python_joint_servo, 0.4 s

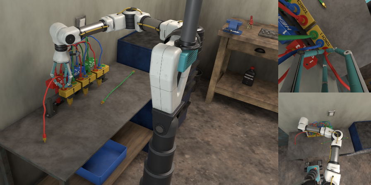R joints 87 25 -96 94 86 -83 -45, 606 -40 171, 1 0 -100, -42 91 0, 7, tips 0 -6 197, 10 6 198, -9 7 198. Torso joints 440. Base. Camera -290 876 929, 38 -76 -53, -87 -49 8
arm.servo_j([1.521, 0.430, -1.668, 1.634, 1.503, -1.453, -0.793])
arm.gripper.move(0.007)
arm.move_thumb(0.000, -0.006, 0.197)
arm.move_index(0.010, 0.006, 0.198)
arm.move_middle(-0.009, 0.007, 0.198)
torso.move(0.440)
base.move(0.000, 0.000, 0.000)

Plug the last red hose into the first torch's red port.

arm.servo_j([1.523, 0.431, -1.667, 1.638, 1.504, -1.456, -0.789])
arm.gripper.move(0.045)
arm.move_thumb(0.000, 0.019, 0.185)
arm.move_index(-0.027, -0.015, 0.178)
arm.move_middle(0.028, -0.016, 0.177)
